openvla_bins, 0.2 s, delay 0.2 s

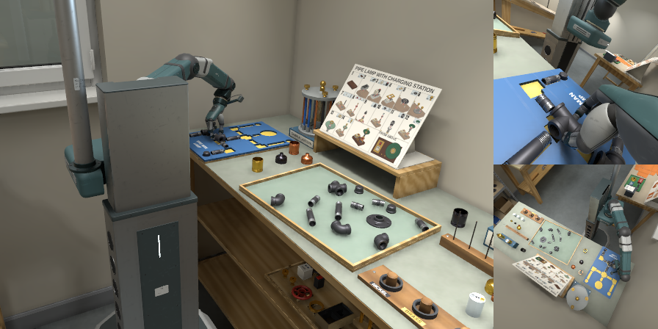R -129 -121 1973, 12 97 23, -67 25 -70, 13, tips 15 27 124, 15 65 125, 7 45 63. Base. Camera 743, 3 -91 -41

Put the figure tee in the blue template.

128 130 129 129 128 128 0 128 128 128 128 128 128 128 128 128 128 128 128
